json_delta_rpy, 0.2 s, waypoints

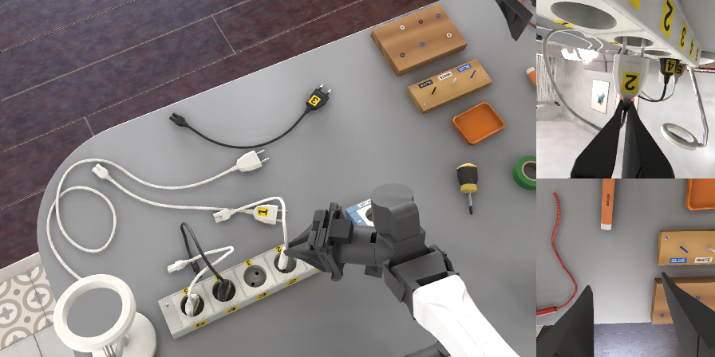R 397 -293 122, 1 3 -100, 4 100 3, 75. L 345 332 109, 74 58 -35, -60 80 7, 8. Camera 142 584 1082, 30 -28 -91, -63 -77 3

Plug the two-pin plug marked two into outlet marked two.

{"right": {"position": {"x": 0.0, "y": 0.2, "z": 0.0}}, "left": {"position": {"x": -0.4, "y": -0.5, "z": -0.2}, "rotation": {"roll": 0.5, "pitch": 1.0, "yaw": -0.2}, "grip": 0.00}}
